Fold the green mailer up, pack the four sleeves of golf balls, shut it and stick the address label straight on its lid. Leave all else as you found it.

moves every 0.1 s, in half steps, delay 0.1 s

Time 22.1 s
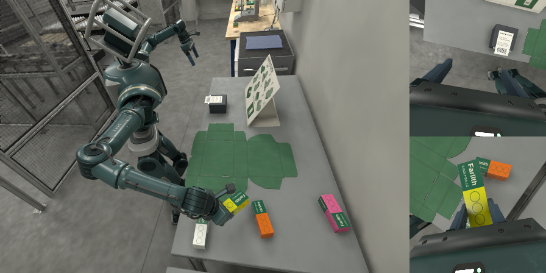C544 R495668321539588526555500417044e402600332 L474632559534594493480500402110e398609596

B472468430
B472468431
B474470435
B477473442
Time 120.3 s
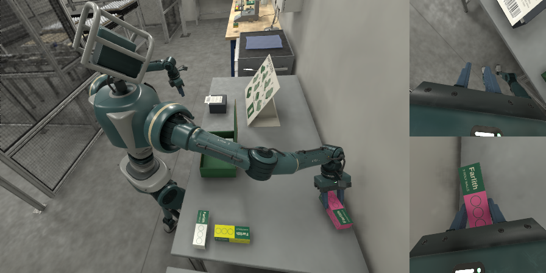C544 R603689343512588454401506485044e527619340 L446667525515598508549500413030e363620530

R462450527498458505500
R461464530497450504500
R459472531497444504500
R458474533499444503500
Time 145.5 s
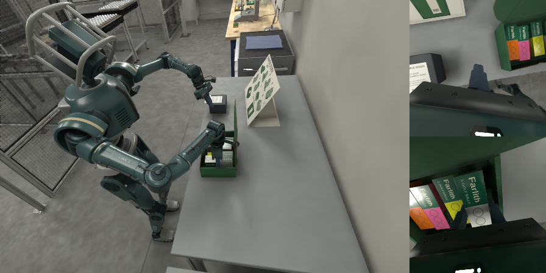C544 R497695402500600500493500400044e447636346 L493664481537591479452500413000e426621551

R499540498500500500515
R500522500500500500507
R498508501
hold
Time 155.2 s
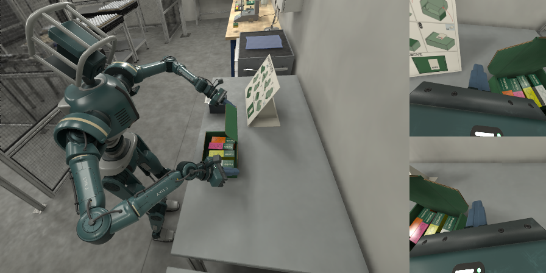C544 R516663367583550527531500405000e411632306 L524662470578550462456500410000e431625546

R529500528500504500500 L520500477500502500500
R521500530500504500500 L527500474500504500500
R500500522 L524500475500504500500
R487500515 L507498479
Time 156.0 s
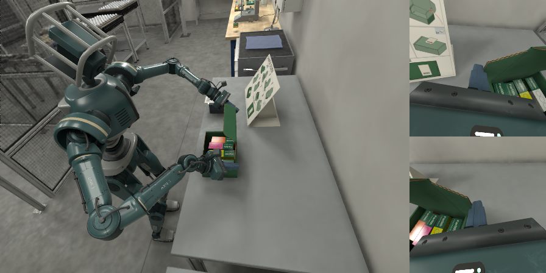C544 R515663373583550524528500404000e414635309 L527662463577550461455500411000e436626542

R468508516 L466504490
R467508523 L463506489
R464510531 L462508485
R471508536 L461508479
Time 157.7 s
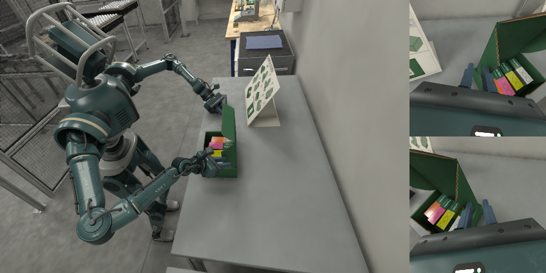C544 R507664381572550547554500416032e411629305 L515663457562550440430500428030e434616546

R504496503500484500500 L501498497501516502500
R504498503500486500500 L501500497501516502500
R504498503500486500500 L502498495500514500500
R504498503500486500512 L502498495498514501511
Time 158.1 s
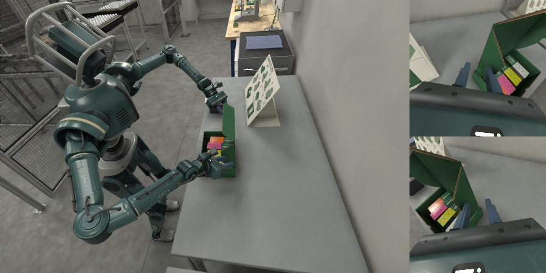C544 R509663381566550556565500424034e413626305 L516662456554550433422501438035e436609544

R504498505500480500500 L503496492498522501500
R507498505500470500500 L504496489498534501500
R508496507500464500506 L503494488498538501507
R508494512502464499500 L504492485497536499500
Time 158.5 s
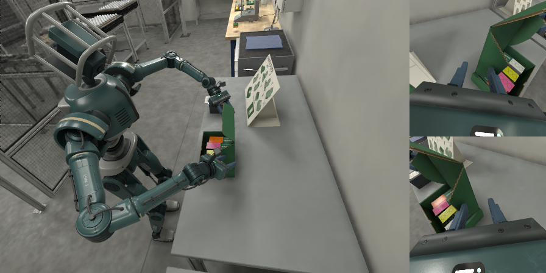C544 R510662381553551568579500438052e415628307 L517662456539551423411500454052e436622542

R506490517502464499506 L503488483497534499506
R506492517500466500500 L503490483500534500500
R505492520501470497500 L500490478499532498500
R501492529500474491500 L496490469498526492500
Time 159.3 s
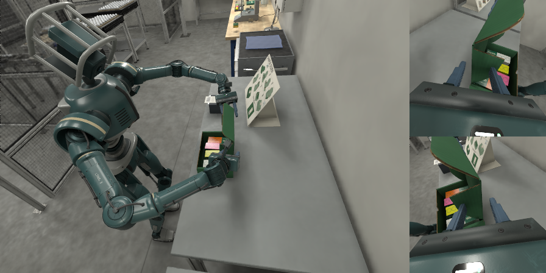C544 R511659392530548583595488473045e426633316 L516658445514547413401512491045e444627532

R452518507497498466500 L451520499497502466500
R449524505497500461500 L445526502497502461500
R453530505496500460500 L450532502496502460500
R458534505496500460500 L453538500496502460500
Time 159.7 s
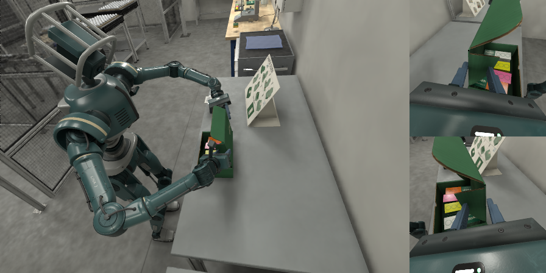C544 R501664393541540582589461474042e414637309 L506662446525540412408539491043e434633541

R461536503494498461500 L458542500497504461500
R469534504491492462500 L462540500501510462500e465534515
R475532503484484468500 L469538500510518466500
R481528502477474476500 L478534500520526473500
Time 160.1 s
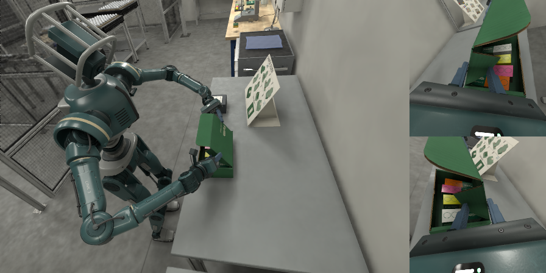C544 R494670394547534581577439481042e406642308 L500669447531533411421561495043e427640545

R486526502471468481500e519494507 L484532499526532476500
R490524503467466483500e526490507 L487528502529534477500
R492520502473472486500 L488524503525530483500
R496512500484484494500 L492516502516518492500
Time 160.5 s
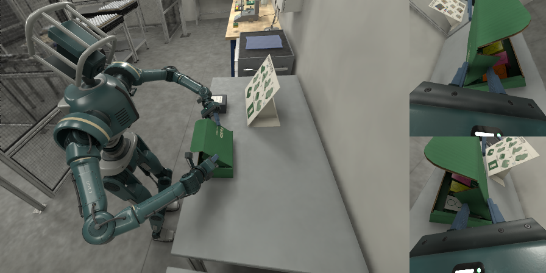C544 R491675394534545582568428512042e410642309 L496674447519544413435573523043e430639543

R498504501493494499500 L495510498507506497500
L496506497504502498500
hold
hold
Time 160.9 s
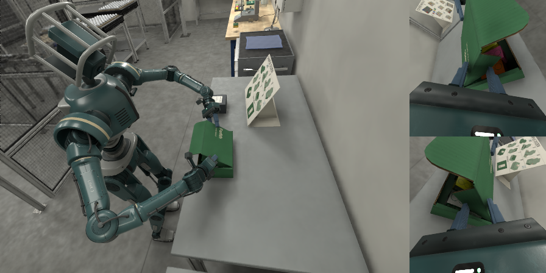C544 R491676394531549581566427518042e410641309 L496675447517548414439574529043e430638543

R500490462
R500476427500502500510
R502462421493508503500
R503448441486514507500
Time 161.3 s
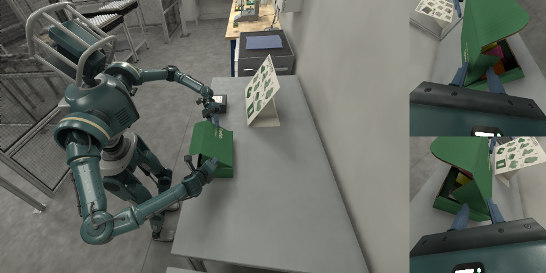C544 R491673384532550581567428518047e406637305 L496675447517548414439574529043e430638542

R502430468477524511500
R500420491468532516500
R496426524465536515500 L500504500
R491440551464536513500
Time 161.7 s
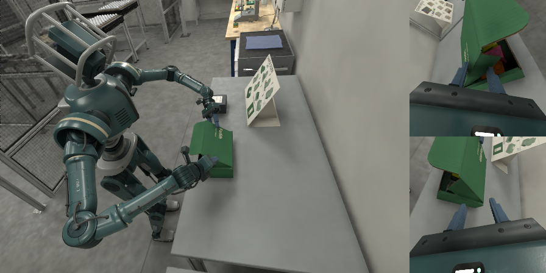C544 R490656381542569559577439517052e408626303 L496675447516548414439574530042e430638542

R487454575465534510500
R485464589463532507500e620476573
R482482600462528505500
R478498606465520506500
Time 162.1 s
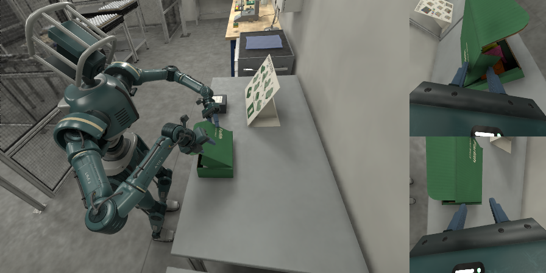C544 R487648399548583528584447514052e431622317 L496675447516548414439574530042e430638542

R475512610470516506500
R475518610476516505500
R475526610486518502500
R474536608494518501500
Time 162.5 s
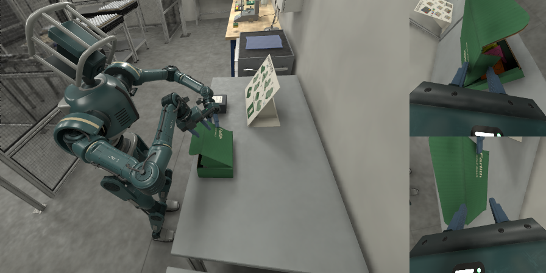C544 R482652423547588507587453512052e451619346 L496675447516548414439573530042e431638542

R477542595498514501500
R484546577500512500500
R497548544
R507546514e499516507
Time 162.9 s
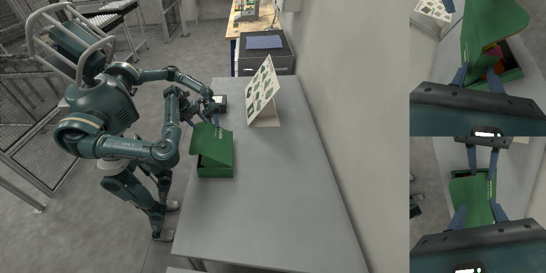C544 R479662439547588501588453504052e455624364 L496675447516548414439573530043e431638542

R511532499
R505516497
hold
hold
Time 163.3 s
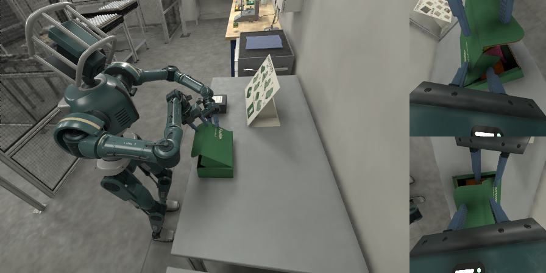C544 R480666439547588502588453504052e454625363 L496675447516549414439573530042e430638542

R502502499
hold
hold
L504494540
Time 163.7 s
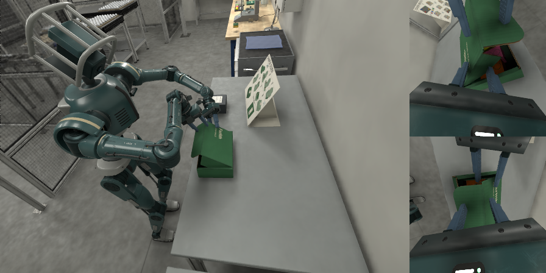C544 R480666439547588502588453504052e454625363 L496675447516549414439573530042e431638542

L511490577499498503460
L529498568497490517460
L547510533495480531463
L560514504495474540500e537496471
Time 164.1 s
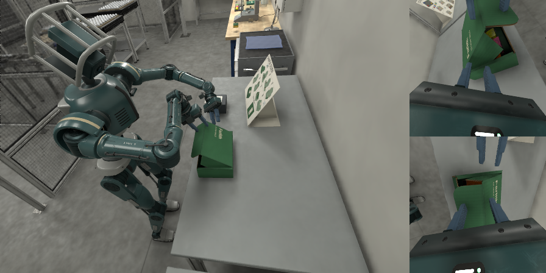C544 R480666439547588502588453504052e454625363 L501675459517549414429566524019e429638544

L563518496496470546500
L565516493496468546500
L565518493496468546500
L565518493494468547500
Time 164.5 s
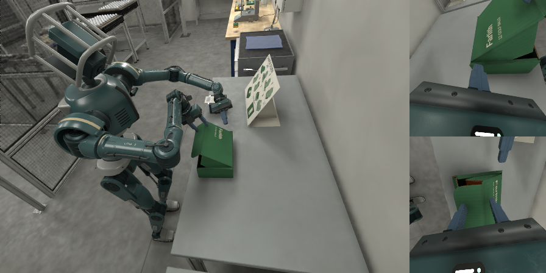C544 R480666439547588502588453504052e454625363 L517679458518551416406534500000e438638535

L565518493494468547500
L564520489495470545500
L556526482496472542500e542494426
L531548458497482526500
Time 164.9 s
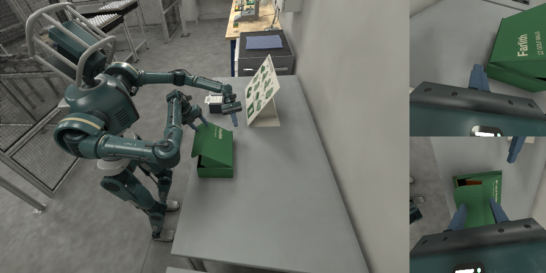C544 R480666439547588502588453504052e454625363 L528684455518552417402504481000e448638520

L502568439500492509500
L475560448
R504504498 L464532475
R511520499 L471512496
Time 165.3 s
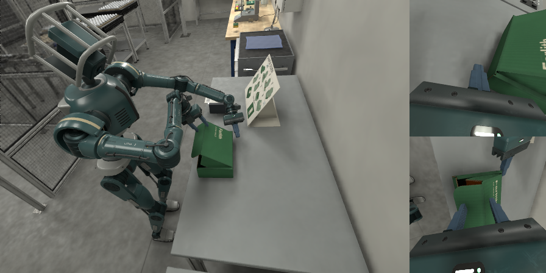C544 R480666439547588502588453504052e454625363 L524695446519553417403500478000e447643516

R524538499 L488504499
R535544499
R537542498
R521544498
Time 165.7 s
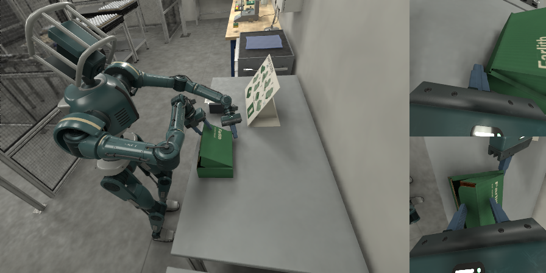C544 R485674439546589502588454504053e454629363 L524695446519553417403500477000e446643517

R502544499501500502511
R483530497500500518500
R475512494498500537521 L496502497
R472498493498500546500
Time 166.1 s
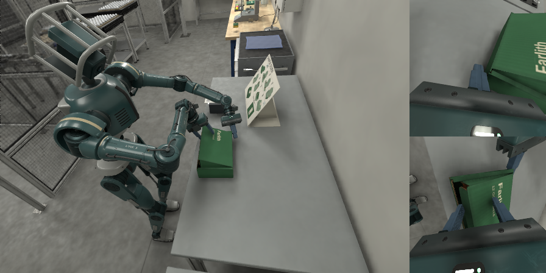C544 R483680438535594501594465504074e453632363 L523695446519553417403500478000e446643517

R472498493498500546500
R476514496499500530500
R486528498
R491534500
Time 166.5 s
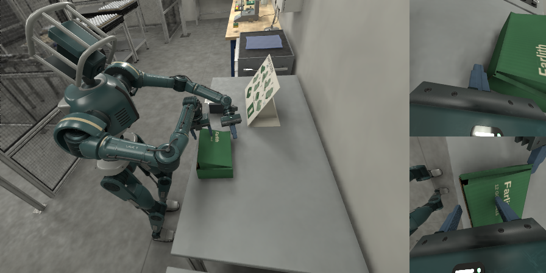C544 R479682437515599501599485505076e453633364 L523695445519553417402500478000e446643517

R493532499
R496528500
R496522500
R498516501
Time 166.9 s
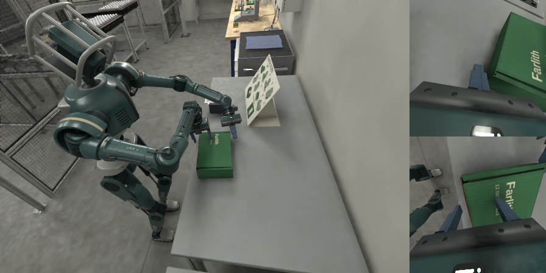C544 R478687437515599501599485504076e452636364 L523695445519553417402500478000e446643517

R498510501
R500506500
hold
hold
R500466496499500503500 L510476524
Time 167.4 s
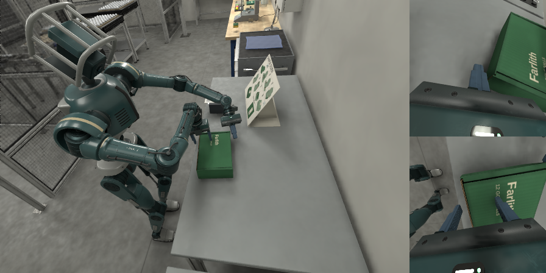C544 R478688437515599501599485504076e452636364 L523695445519553417402500478000e446643517

R502430486501502502460 L517448549
R508420456512514501460e499466443 L504420563e493452554
R508438420522526500460 L481410558500500500526
R511448395529532499460 L470414557503498496500
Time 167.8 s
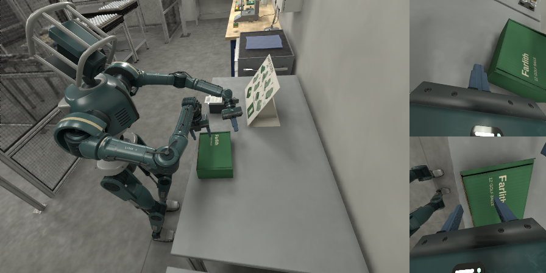C544 R479674428515599507599486494057e451631352 L524680457519553417402500478003e444635528

R514454387529534499460 L465428557508496489500
R517456383529534499460 L460456564516492479500
R516456381530534499461 L453478567524488466500
R516454381530534499500 L449490569527486460500e415456581
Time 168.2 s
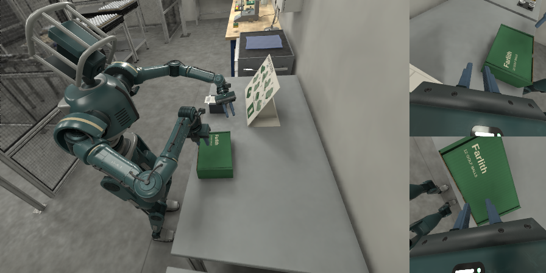C544 R482664403520595525594489466021e436631325 L515669470533558426406518473026e431627546

R516454381529534499500 L450492566527486460500e417458567
R517456383529534499500 L450494566527486460500e414462557
R516458390527532500500 L452494566526486461500
R510472429518522500500 L454492562525488464500
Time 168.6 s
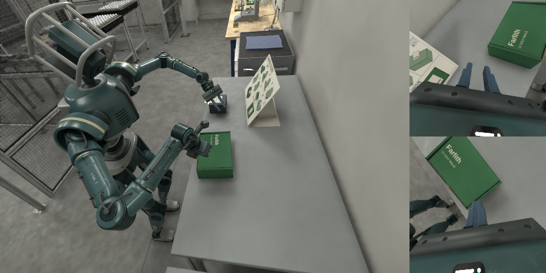C544 R485656381527589537584497445000e417627308 L505667483555559441417547470026e413618559

R505488473506508499500 L461490557522488467500
L465492552521488470500
L468492549519490471500
L471490545518490473500
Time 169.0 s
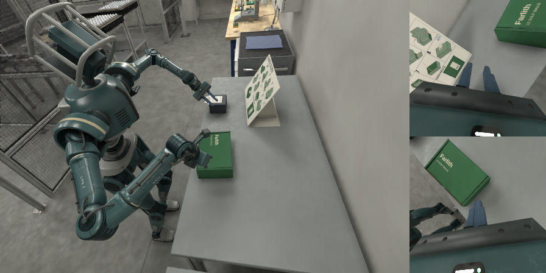C544 R486653375530587540580500440000e414627306 L496665494573552455434570473026e398616564

L470488543518490473500
L470488543518490473500
L470486543516490472500
L472486543516490472500
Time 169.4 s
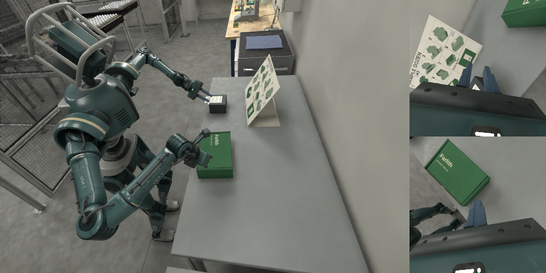C544 R486653375530587540580500440000e414627306 L488663505586541468452585480026e386613565

L474486548520490468500e464478500
L481482558526488463500e472480498
R500502500 L475480563526486458500
L462478565526486458500
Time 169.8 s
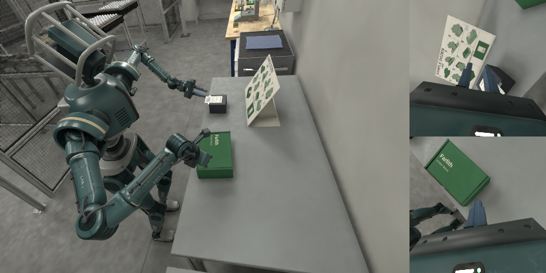C544 R486653375530587540580500440000e414627306 L483661517596523483476597493026e380609566

L465480543520490468500
L484492517
hold
hold
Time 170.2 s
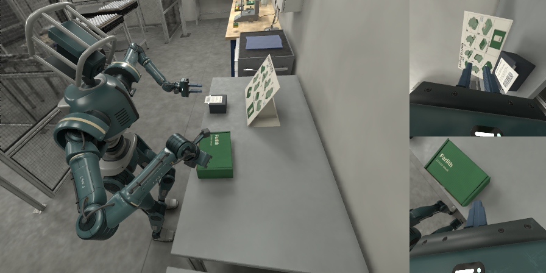C544 R486653375530587540580500440000e414627306 L479659523599510489490599501026e377607565

L500500500
B497503500
B491511499
B484519497
